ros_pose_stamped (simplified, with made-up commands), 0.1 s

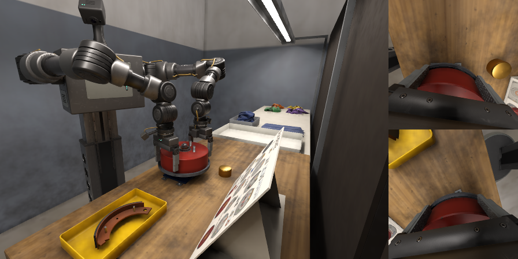R 481 64 82, 0 0 -100, -100 -2 0, 110. L 477 267 82, 0 0 -100, 100 2 0, 110. Base. Camera 1054 -337 425, -69 67 -27, 69 72 2
right_pose: {position: {x: 0.4808, y: 0.0643, z: 0.0819}, orientation: {x: 0.715, y: -0.699, z: 0.000, w: 0.001}}
right_gripper: {position: 0.1100}
left_pose: {position: {x: 0.4767, y: 0.2671, z: 0.0821}, orientation: {x: -0.700, y: -0.714, z: 0.002, w: 0.002}}
left_gripper: {position: 0.1100}
base: {forward: 0.0000, left: 0.0000, turn_left: 0.000}

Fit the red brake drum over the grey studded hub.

right_pose: {position: {x: 0.4778, y: 0.0778, z: 0.0847}, orientation: {x: 0.712, y: -0.702, z: -0.009, w: -0.009}}
right_gripper: {position: 0.1097}
left_pose: {position: {x: 0.4756, y: 0.2520, z: 0.0849}, orientation: {x: -0.703, y: -0.712, z: 0.009, w: -0.010}}
base: {forward: -0.0001, left: 0.0000, turn_left: 0.000}
